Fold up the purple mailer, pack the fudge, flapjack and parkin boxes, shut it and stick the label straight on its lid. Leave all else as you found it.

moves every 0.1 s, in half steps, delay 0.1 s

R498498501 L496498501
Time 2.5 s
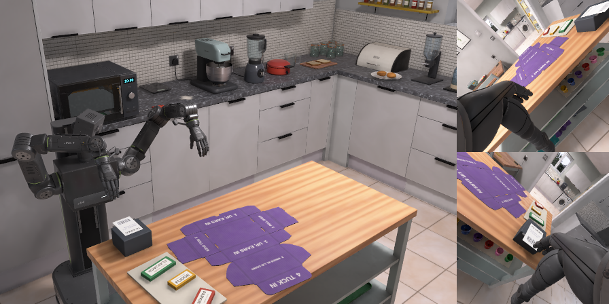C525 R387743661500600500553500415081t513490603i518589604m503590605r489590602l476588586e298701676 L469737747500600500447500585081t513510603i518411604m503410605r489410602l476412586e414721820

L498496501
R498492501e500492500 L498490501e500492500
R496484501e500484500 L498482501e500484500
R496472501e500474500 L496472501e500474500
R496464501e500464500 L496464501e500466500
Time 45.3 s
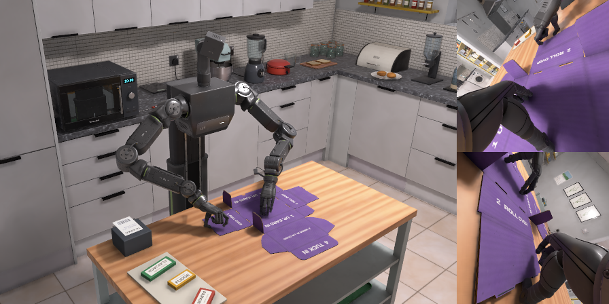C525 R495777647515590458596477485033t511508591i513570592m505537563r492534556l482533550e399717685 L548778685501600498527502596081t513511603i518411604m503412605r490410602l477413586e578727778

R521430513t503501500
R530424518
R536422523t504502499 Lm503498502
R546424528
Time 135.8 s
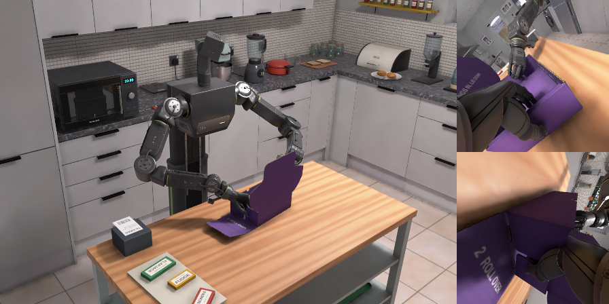C525 R528771662550557435572515568000t512533604i517543606m501541605r490540601l476539592e418727681 L560769703494600496570507571042t513488604i518433605m503433606r489433602l477431592e585724794

L496536499524500476500t500497500m500501500r500503500l500501500
L499526502518500482500t500495501r500505500l500504500
L502514506511500488500t500495500r500505500
L504506507t500493499i500504499m500503499r500504500l500505500
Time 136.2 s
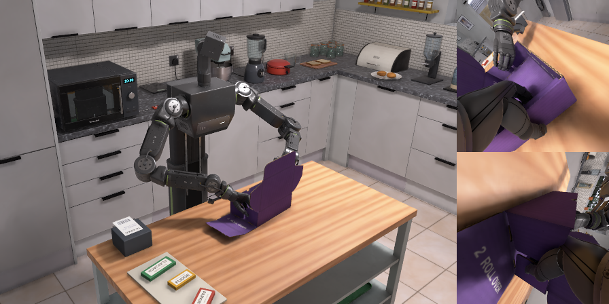C525 R528771662550557435572515568000t512533604i517543606m501541605r490540601l476539592e418727681 L560774704507599508570489571040t513486605i518433605m503434606r489436602l477434592e584723788

L504506505r500501500
L504504505498500501500r500502499
L504504505495500506500i500502500m500503500r500503499
L504502505492500509500t500499500
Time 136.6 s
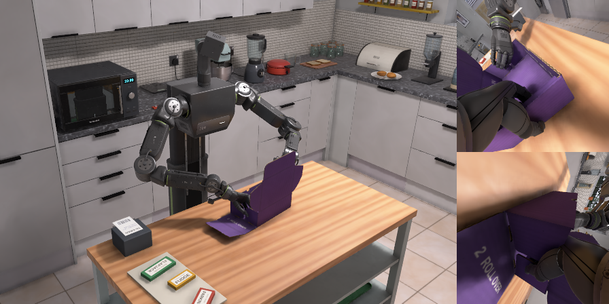C525 R528771662550557435572514568000t512533604i517543605m501542605r490540601l476539592e418727681 L561775704508599510570487571033t513481604i518436605m504435605r489437602l477438592e585723788

L504502505490500509500t500497500i500504500m500504499r500502500l500502500
L504500505488500510500i500504500m500504499l500503500
L503498503488500510500t500497500i500504500
L502498506490500509500t500497500i500505500m500504500r500502500l500502500
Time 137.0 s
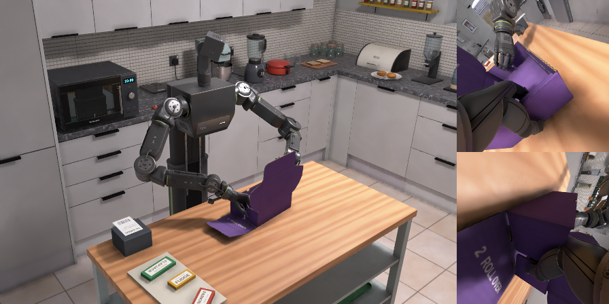C525 R528771662550557435572514568000t512533604i517543605m501541605r490540601l476539592e418727681 L561775705503600505570494571029t513479604i518438605m503437605r489438602l477440592e585724790

L504496505490500509500t500495499i500506499m500504499r501503500
L504496505490500509500t500494499i499507499m500505499l500502500
L503498503490500509500t500492499i499507499m500506499r500502500
L503498503490500509500t501492498i500508498
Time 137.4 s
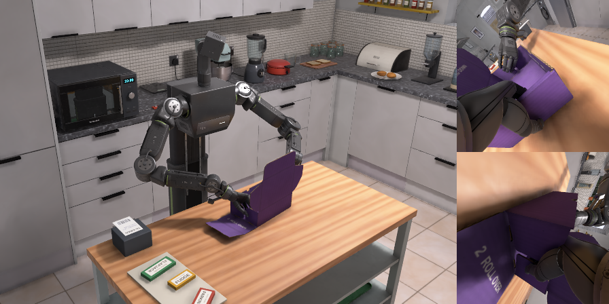C525 R528771662550557435572514568000t512533604i517543606m502541605r490540601l476539592e418727681 L561775705498600499570502571025t513477604i518439605m503439605r490440602l476442592e585725793

L504498505490500509500t501490498i500509498m500507499r500503499l500502500
L504498505490500509500t501489497i500510498m500507498
L504500507492498509500t501488497m500508498r500503499l501502500
L504500507492498509500t501487496i500510498l501503499
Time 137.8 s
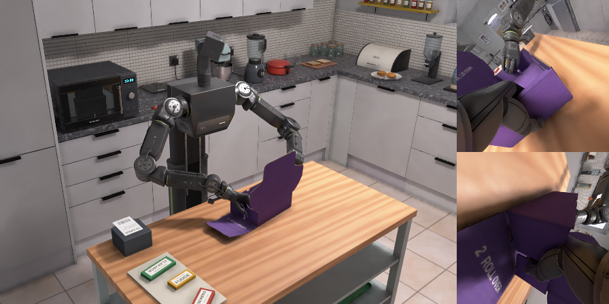C525 R528771662550557435572514568000t512533604i517543606m502541605r490540601l476539592e418727681 L562775705493600494570509571019t513474603i518442605m503442605r490442602l476444592e584726796

L504500507493500506500t502486496i499510498m500507498r500502500e502498512
L504500505493500506500t502486496i499510497m501507498
L504500505493500506500t502486496i499511497m501507498r500501500l500502500
Lt502486495i500511497m500507498r500502500
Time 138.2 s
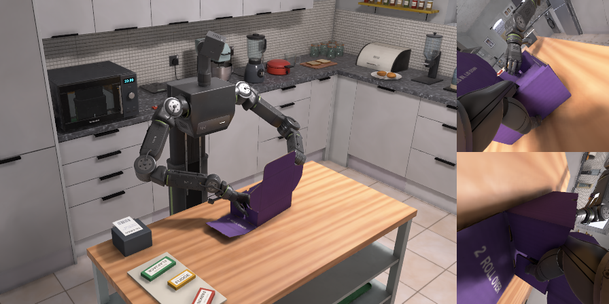C525 R528771662550557435572514568000t512533604i517543606m502541605r490540601l476539592e418727681 L563775706490599491570514571011t513470603i517446604m504446605r490443602l477445591e585726798

Lt502485495i500511497m500507498l500502500
Lt502484493i500512496r500502500l500503500
Lt502482493i499512496m500507497r500502500
Lt502481492i499512496m500507497r500502500l500503500
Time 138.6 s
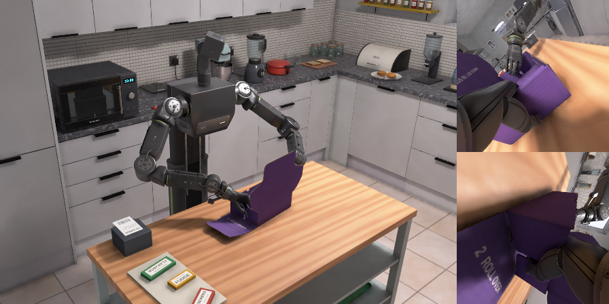C525 R528771662550557435572514568000t512533604i517543605m502541605r490540601l476539592e418727681 L563775706489599490570515570008t513469603i518448605m504448605r490446602l477447592e585726799

Lt502480491i499512495m500507497r500502500l500503499
Lt503478490i500511496m500505499r500502499l500503499
Lt503477489r500503499
L498504501495498504500t503476488i500512495m501506498l500502500
L498512499493498506500t503474487i499514494m501507497
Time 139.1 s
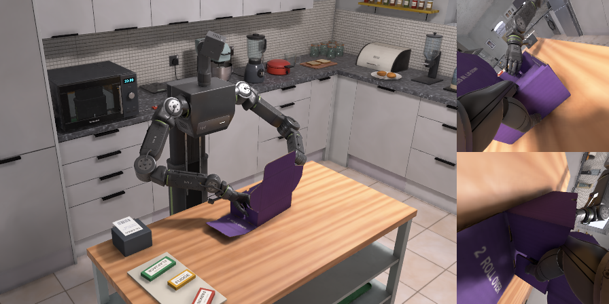C525 R528771662550557435572515568000t512533604i517543605m502541605r490540601l476539592e418727681 L563775706489599490570515570004t513468603i517451604m503451604r490449601l476449591e585726799

L498520499493498506500t503473486m500507497
L498528501495498506500t502478490i500511496m500505498
L498530501t501492498i501503499m500501500l500501500
Lt501500500i501499500m500499500r500499500l500499500
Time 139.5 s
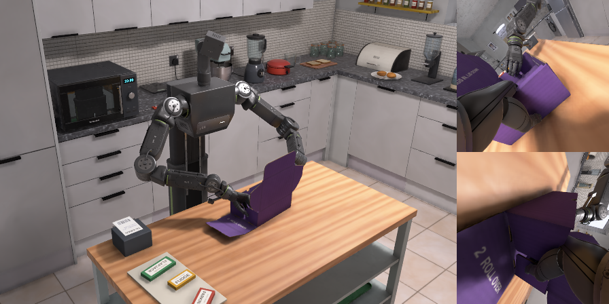C525 R528771662550557435572515568000t512533604i517543606m501541605r490540601l476539592e419727681 L563776706487598488570518569004t513468603i517452604m503452604r490450601l476449591e584727799

L501528502502496501500t500501500i500498500m500498500r500498500
L501524504506496498500t500498499i500499500m500499500r500499500l501500500
L502522506510498493500t500498499i500499500m500499500r500499500l501499500
L502522506512498492500t500501499i500497500m500496500r500497500l500496500
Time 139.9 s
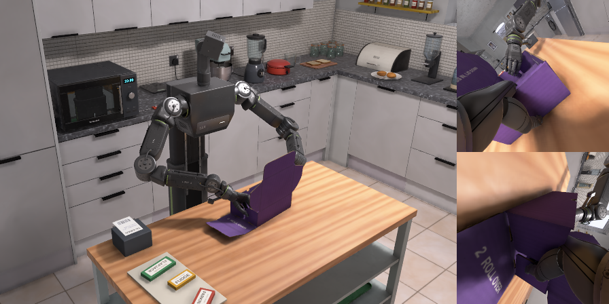C525 R528771662550557435572515568000t512533604i517543605m502541605r490540601l476539592e419727681 L563777706490599489570515570008t513471603i517450604m503450604r490449601l476448591e584727798

L502522506514498492500t499509501i500490501m500491501r500491501l500492500
L502522506514498492500t499506501i501493501m500496501r500496501
L502526506512500492500t500508501i500492501m500494501r500494501l501491500
L499530504i500497500m500496500l501492500
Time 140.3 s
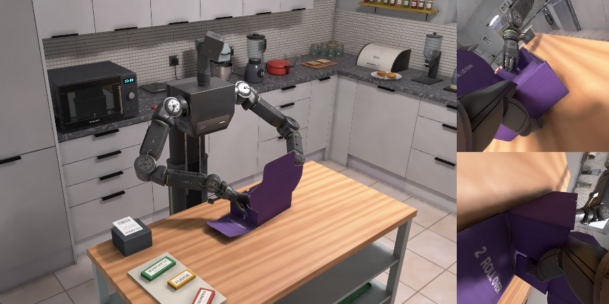C525 R528771662550557435572515568000t512533604i517543606m502541605r490540601l476539592e419727681 L563777707494600493570509571021t513477604i518442605m503444605r490442602l476440591e585726797

L499530504l502493500
Lt500502500
Rt506533480r500498499 Lm500499500l502499500
Ll501501500
Ll501501500
Ll500502500
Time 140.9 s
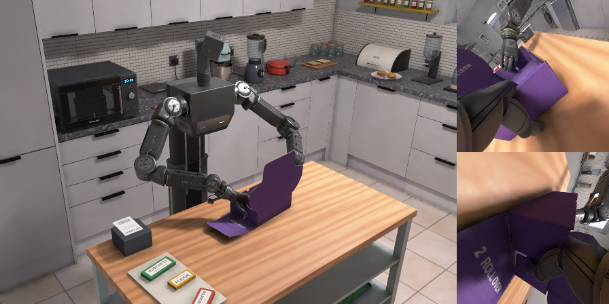C525 R528771662550557435572515568000t512533604i517543605m502541605r490540601l476539592e419727681 L563777707495600494570507571029t513482604i517440605m503439605r490439602l478433592e585726797

Rt502518492i500487494m502495498r500499500 Ll500503500
Rt499500500i500499500m500499500r501500500 Ll501503500
Rt500499500i500501500m500501500r500501500l500501500 Ll501503500
Rt500499500i501502500m499502500r500502500l500502500 Ll500502500
Rt501500499i500503499m499503499r500503500l500503500
Rt501499500i500503500m499503500r500503500l500503500
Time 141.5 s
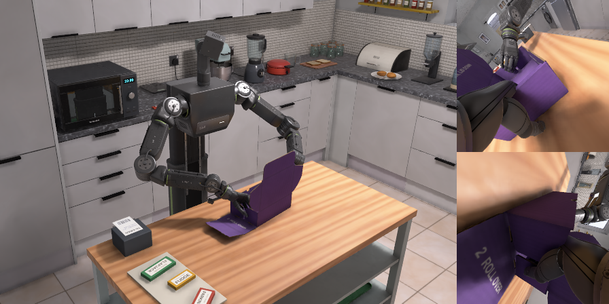C525 R528772662550558435572515568002t511530605i517545606m501543605r490541601l477540592e419727681 L563777707495600494570507571029t513482604i517440605m503439605r490439602l478437592e585726797

Rt501493500i500508500m499509500r499510500l500513500 Ll499501500
Rt501487500i501511500m500511501r499514501l500517500
Rt501487500m502509500r499511501l500513500
Rt501490499m502506500r500506501l500507500
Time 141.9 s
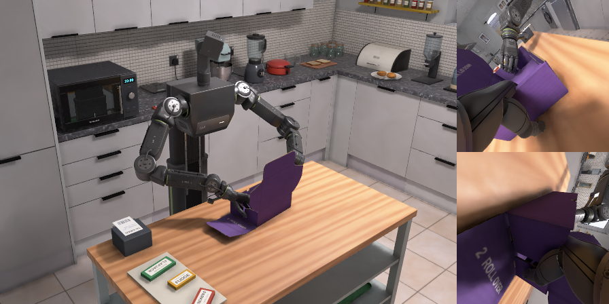C525 R528772662549558435572515568016t512523604i517553605m500552605r489551601l476552592e419727681 L563777707495600494570507571029t513482604i517440605m503439605r490439602l477438592e585726797

Rm502503500r501503500l501503500 Ll500499500
hold
R499486498507500504500t500498500i500502500m501502500r501502500l500502500 L499524504
R498454501519500513500t499500500 L499514504
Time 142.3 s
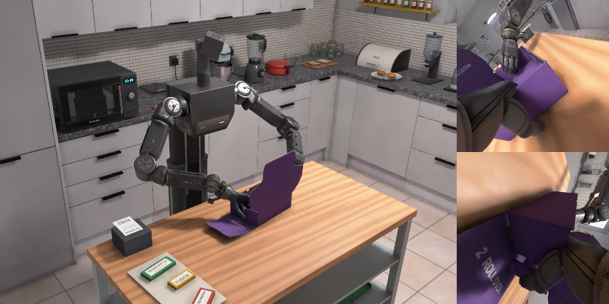C525 R528772662549558435572515568031t513514603i517558605m503557605r489558602l477560592e419727681 L563777707495600494570507571029t513482604i517440605m503439605r490439602l477438592e585726797

R494424500532502522500t499500501i500502500m500503500r500502500l500502500 L499510502
R492412500539502526500t499504501m500502500 L499510502l501499500
R484420496542504523500t500505500i500499500m500501500r500502500l500502500 L499510502
R478440490544506520500t500503500i500501500
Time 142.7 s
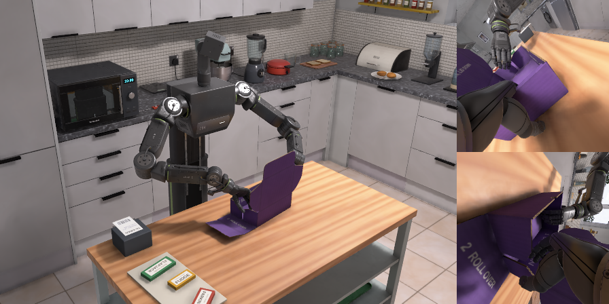C525 R527763662543570444571512569033t512514604i518560605m503560605r490560602l477562592e420720676 L563777707495600495570507571029t513482604i517440605m503439605r490439602l477437592e585725797

R473462481546510515500t500502500 L499510502
R469480472547512511500
R465492469548514508500
R462498465546516507500 Ll500501500
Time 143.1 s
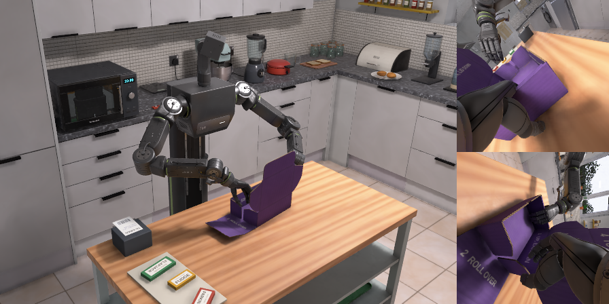C525 R523756660533586462574502568030t513518604i518561605m503560605r490561602l477563592e420714673 L563777707496600496570506571029t513482604i517440605m503439605r490439602l477437592e585725797

R462502465546516507500
R462504463546516507500
R462506463545516505500 Ll499500500
R462506463544516501500
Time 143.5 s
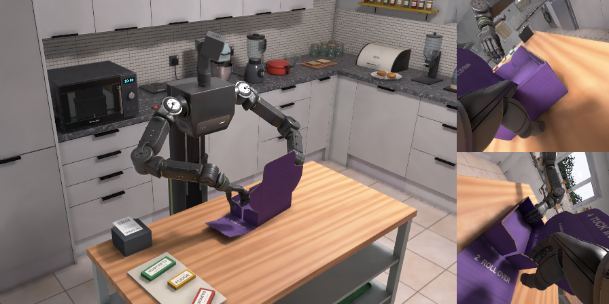C525 R516756654527595486580486558030t513518604i518561605m503560605r490561602l477563592e419714673 L563777707496600496570506571029t513482604i517440605m503439605r490439602l477437592e585725797

R461508462541518496500
R459510460537518491500
R458512458531520486500
R456514457528522481500 Ll501500500
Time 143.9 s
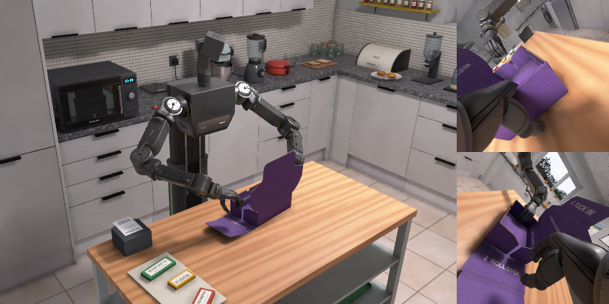C525 R509757649529596505585472545030t513518604i518561605m503560605r490561602l477563592e417716675 L563777707496600496570506571029t513482604i517440605m503439605r490439602l476437592e585725797

R457518454524524474500
R455520453520524469500
R455522453515526466500
R455522453512528463500
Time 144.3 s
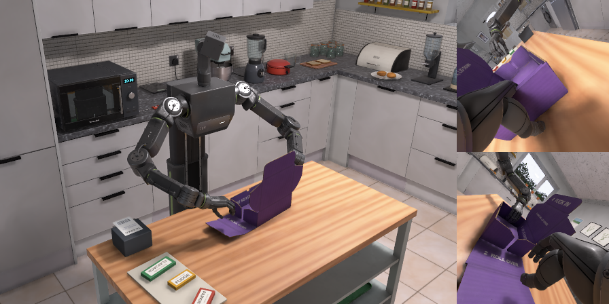C525 R503759642541590513585457532030t513518604i518561605m503560605r490561602l477563592e415719677 L563777707496600496570506571029t513482604i517440605m503439605r490439602l477437592e585725797

R455522453511530461500
R454524451511530461500
R461520460509524468500
R476514476506516479500 Ll500501501
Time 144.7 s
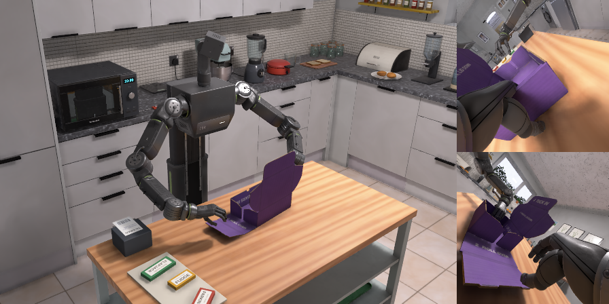C525 R497762634561578511577438515030t513518604i518561605m503560605r490561602l477563592e412725682 L563777707496600496570506571029t513482604i517440605m503439605r490439602l477437592e585725797

R489508491
hold
hold
Ll500499500
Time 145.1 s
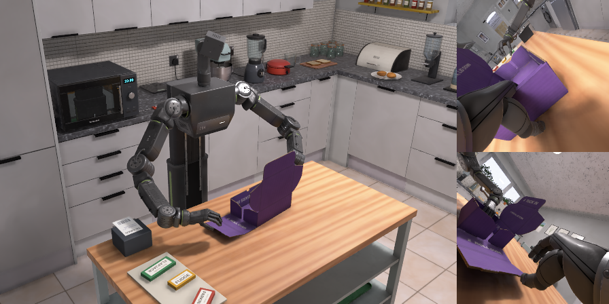C525 R494764631569572509572431508030t513518604i518561605m503560605r490561602l477563592e413728684 L563777707496600496570506571029t513482604i517440605m503439605r490439602l477438593e585725797

hold
hold
R502498501 Ll500499499
R503500503
Ll500500499
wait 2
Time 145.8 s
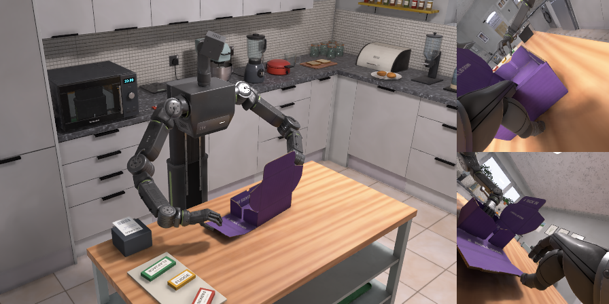C525 R494764631569572509572431508030t513518604i518561605m503560605r490561602l477563592e413728684 L563777707496600496570506571029t513482604i517440605m503439605r490439602l477436592e585725797

R504520505499498498500
R507540510500498494500 Ll500501500
R511556515502498491500
R514558519502498491500
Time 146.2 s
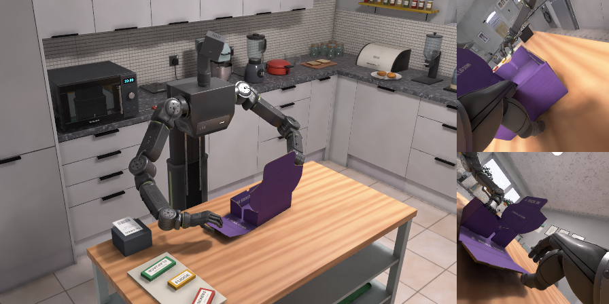C525 R495768632570571510570429509030t513518604i518561605m503560605r490561602l477563592e415729684 L563777707496600496570506571029t513482604i517440605m503439605r490439602l477437591e585725797

R523542529502492493500
R535518540501484496500
R543482546499474498500 Ll501500501
R545448545500470500500t500498500i500502500m500502500r500502500l500502500e507484481
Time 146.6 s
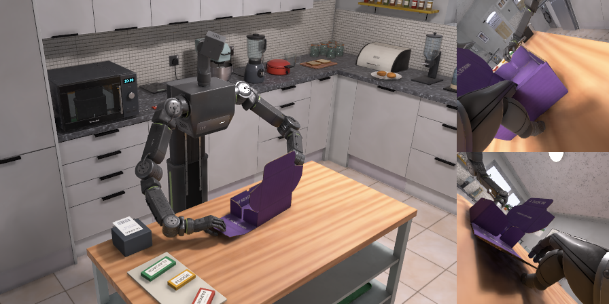C525 R499774637572568514567427511030t513518604i518561605m503560605r490561602l477563592e421734686 L563777707496600496570506571029t513482604i517440605m503439605r490439602l477438591e585725797

R542420542500470500500
R539408540501472498500t500497500i500503500m500503500r500503500l500502500
R542404544501474498500t500496500i500503500m500503500r500503500l500502500
R549408550501474498500t501497500m500503500l500503500
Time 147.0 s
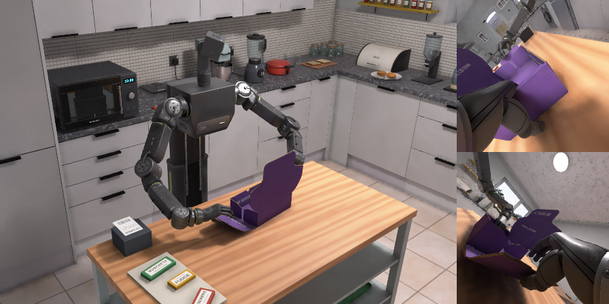C525 R505762644569568525564426522036t512514604i518563605m503563605r490564602l477565592e421731683 L563777707496600496570506571029t513482604i517440605m503439605r490439602l477437592e585725797

R557416558502476499500t501496500i500503500m500504500r500503500l500504500 Ll500500499
R563426564500476500500i500503500r500503500e518484484
R569438569499480498500t502497500i500504500m500504500r500504500l500504500e523490487
R573450574499482498500i500503500e528496489 Ll499500500
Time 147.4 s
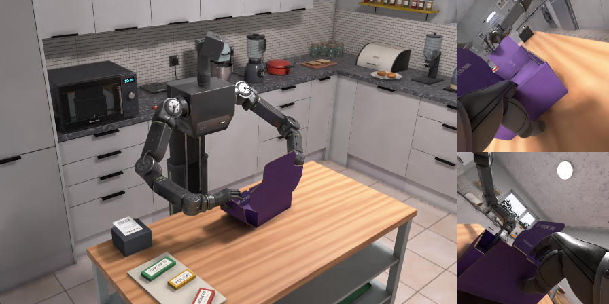C525 R516748655565568536560426532047t512508604i518568605m503568605r490568602l476570592e423727680 L563777707496600496570506571029t513482604i517440605m503439605r490439602l477437591e585725797

R578462577t502497500i500504500m500504500r500504500l501503500e530506497
R570472573l501502500e527510500
R526486536501500502500t502497500i500503500m500503500r500503500l500502500e501502502
R470496490499506502500i500502500m500502500r500502500l500502500e473492500 Ll500499500
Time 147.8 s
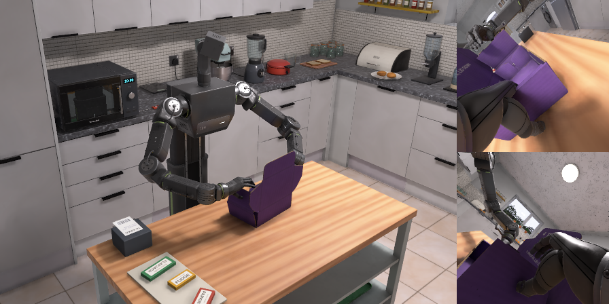C525 R526743665563567539558426535054t513504604i518571605m503571605r490572602l477574592e426728680 L563777707496600496570506571029t513482604i517440605m503439605r490439602l476438591e585725797

R427504451499508504500e452482500
R408506436497510505500i500502500m500502500r500502500l500501500 Ll501499500
R404508431497510505500
R404510431495510506500t500500501l500502499
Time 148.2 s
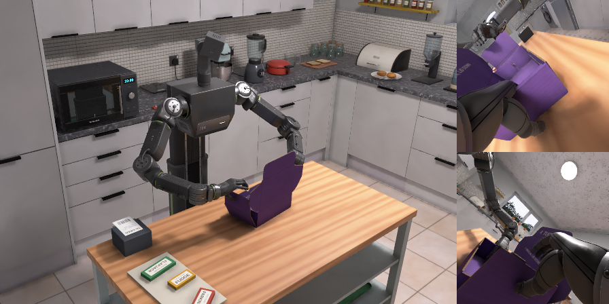C525 R514743657563570534562428532059t514503604i518574605m503574605r490574602l477575592e418725680 L563777707496600496570506571029t513482604i517440605m503439605r490439602l477436591e585725797

R406516430498512507500 Ll500501501
R408524432496514507500t499501500
R413538434497516509500e471484502
R423544438496518507500e480488502
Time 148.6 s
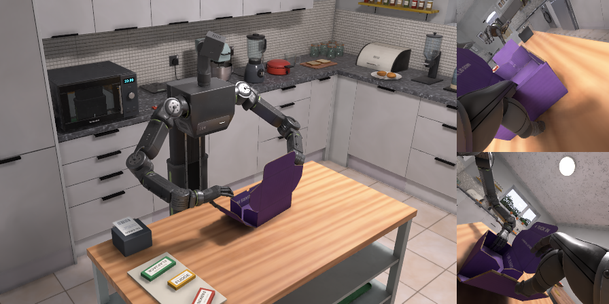C525 R499747645563572529566431529058t513504605i518574605m503574605r490575602l477576591e412722680 L563777707496600496570506571029t513482604i517440605m503439605r490439602l477437592e585725797

R445536456498514507500
hold
Ll500500499
hold
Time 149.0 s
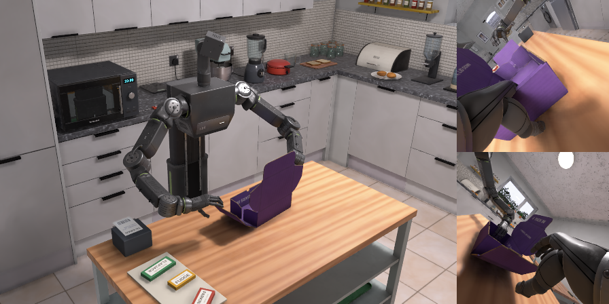C525 R492752639562574524570433525058t513504604i518574605m503574605r490575602l477576591e410721681 L563777707496600496570506571029t513482604i517440605m503439605r490439602l477437592e585725797

Ll501500499
hold
R502512501t500506500i500495500m500495500r500495500l500493501
R506532500500498500500
R509550502500496500500i500495500m500495500r500495500
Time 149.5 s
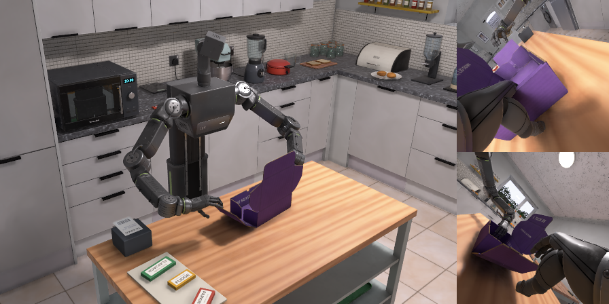C525 R492753639562575524570433525053t513507604i518572605m503572605r490572602l477572592e410721681 L563777707496600496570506571029t513482604i517440605m503439605r490439602l478437591e585725797

R512554505500494500500t500501500i500499500m500499500r500496500 Ll500500501
R527548521501492496500t500512499i500494500m500497500l500499500 Ll499500501
R555534544505490488500t499502500i500498500m500498500
R580524566509490481500t500509499i500494499m500496499
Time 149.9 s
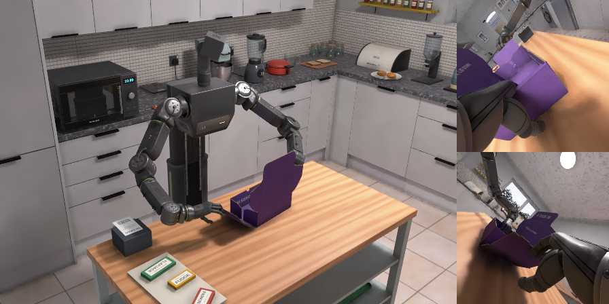C525 R495761641562574527568432527040t513514604i518566605m503568605r490567602l477569592e416725681 L563777707496600496570506571029t513482604i517440605m503439605r490439602l477437592e585725797

R596518577511488476500t500497500i500501500m500499500e552544520
R598510581510486478500e553538515
R593496579506482486500m500501501
R582482571499478498500
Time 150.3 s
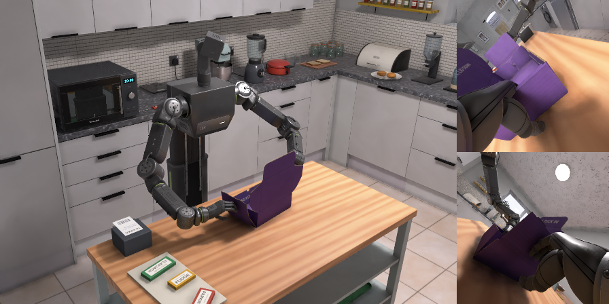C525 R509764653568564535558423528040t513513604i518566605m503566605r490567602l477569592e423732683 L563777707496600496570506571029t513482604i517440605m503439605r490439602l476437592e585725797

R569474563491472513500 Ll501501499
R556472554484470524500
R545478545478470530500i500502500
R536486537474472533500i500505500 Ll500499500
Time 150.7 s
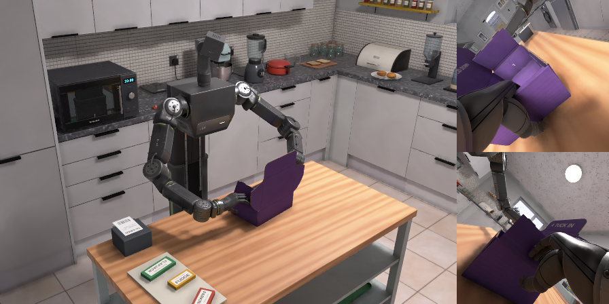C525 R520760663558570542557428540041t513512604i517564605m503567606r490567602l477569592e430732682 L563778707496600496570506571030t513483604i517440605m503439605r490439602l477438591e585726797

R523494529472474533500e530458468
R518504524471478534500i501507501e527452465 Lr500502500l500501500
R512512519469482535500i501508501m500503500e521450466 Lt501491499i500502500m500501500r500505500l500505500
R511520515467488535500m500504501 Lt501484497i500506499m500503499
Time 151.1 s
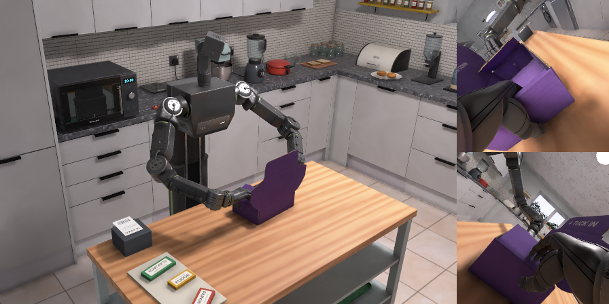C525 R524760667538585537562447558041t513512604i518568605m503563604r490567602l477569592e434726677 L564778707495600496570506571032t512485604i517440605m503440605r490440602l477438591e585726797

R508526512465494538500i500499500m500506502 Lt502479495i500508498m500504499
R507532510463498536500i500497500m500505502 Lt501484497i500506499
R505538509463500536500 Lt500491498i500502500m500502500r500503500l500503500
R505542509464500534500 Lt500496499i500499501m500501501
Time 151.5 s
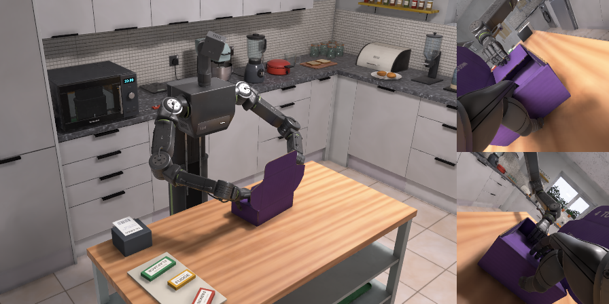C525 R525765668516597518568476569044t513512604i518568605m503570606r490567602l477569592e437719673 L563778707496600497570505571017t513475604i517447604m503444604r490445602l477443591e585726797

R505546509466500533500i499499500 Lt500499500i500497501m500499501
R504546507467498531500i499498500m501499500 Lt499500500
R502544506469498530500m501498500 Li500499500m500501500r500502500l500502500
R501534504476500524500t500505500i501500500m500495500r500495500l500496500
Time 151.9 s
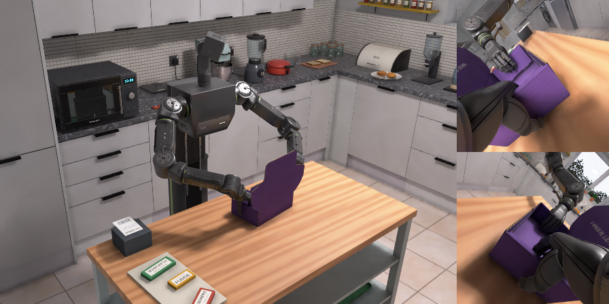C525 R525772669499600500570501571044t513512604i517568605m504569606r490567602l477569592e442717672 L563778707496600497570505571019t513476604i517446604m503444604r490447602l477445591e585726796

R496522501482500516500m499495500 Lt500501501i500499501r500502500
R495510497490500509500m499500500r500498500l500496500 Li500498501m500500501
R493504496t500504500r500502500l500496500 Lt500504500i500494501m500496501r500496500l500496501
R493502496500500500500l500496500 Lt500503500i500495501m500497501r500492500l500493500
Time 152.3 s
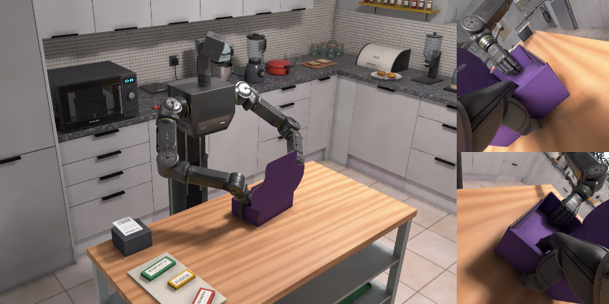C525 R525775668491599493570511571038t513517604i518568605m503566606r490564602l477564592e444716672 L563778707496600497570505571020t513477605i517446605m503444605r490449602l477447591e585726797

R494500495503500497500t500503500i499500500l500496500 Lt500504500i500493501m500494501r500491500l500492500
R495500497507500494500t500503500l500495500 Li501494500l500494500
R495500497508500491500t500503500l500495500 Li501494500m500495500
R496498499510500491500t500503500l500501500
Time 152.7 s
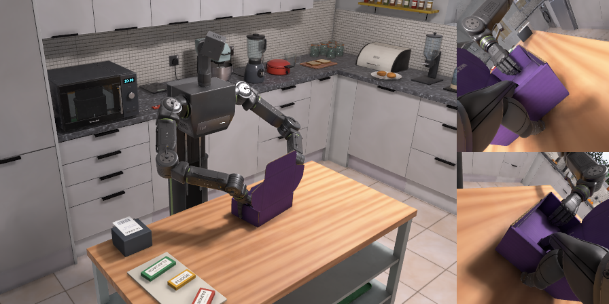C525 R524775668494600495570508571035t513521604i517568605m503568606r490566602l476559592e443717672 L563778707496600497570505571030t513481604i518438605m503440605r490439602l477437592e585726796

R495498497510502491500t499503500 Li500500501
R495496497510502491500l501501500 Li499502500
R495498497510502491500t500503500 Lm500500501
R497498497509500489500l500500499 Lm500502500
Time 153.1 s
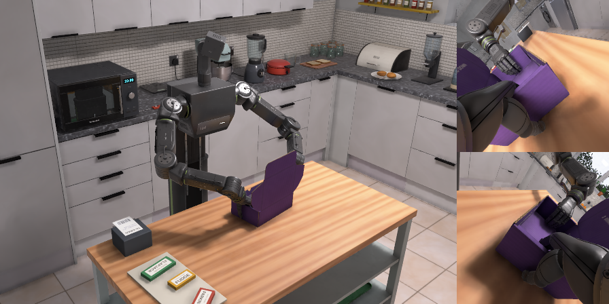C525 R524775668499600501570500571032t512524604i517568605m503568606r490567602l477562592e441718672 L563777707496600497570505571031t513482604i518438605m503437605r490439602l477437592e585726796

R497498497509500489500t500502500l500501500 Li500502500
R496498499509500489500t500502500
R496498499510500491500 Lm500502500
R495498497508500491500t500502500 Lm500502500
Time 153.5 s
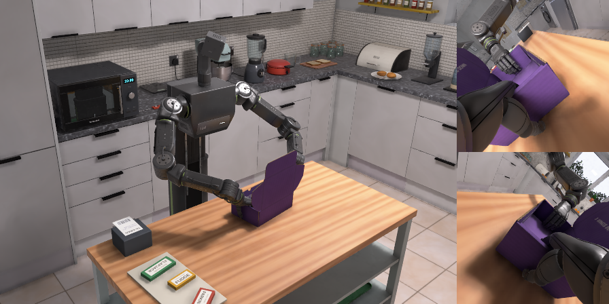C525 R523775667504600505570493571030t513526604i517568605m503568606r490567602l477564592e440719673 L563777707496600497570505571030t513482604i517439605m503439605r490439602l477437592e585726797

R495498497508500493500t500503500l500501500 Lm500501500
R495498497507500494500
R495500497507502494500t500503500l500501500 Lm500499500
R494500495507500494500t500504498i500496499m501497499e498500501
